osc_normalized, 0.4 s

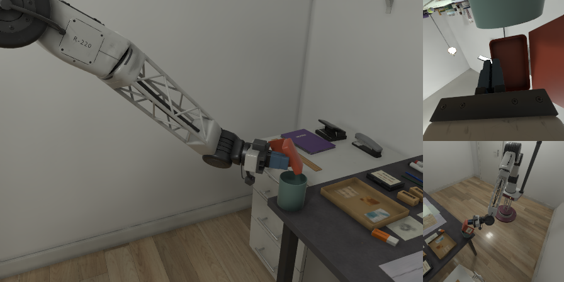R 1065 108 920, 74 -67 -5, 68 74 0, 2. Camera 558 -539 1376, 36 82 -44, 92 -40 0

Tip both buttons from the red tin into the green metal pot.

[-0.004, 0.005, -0.006, -0.017, -0.019, 0.000, 1.00]
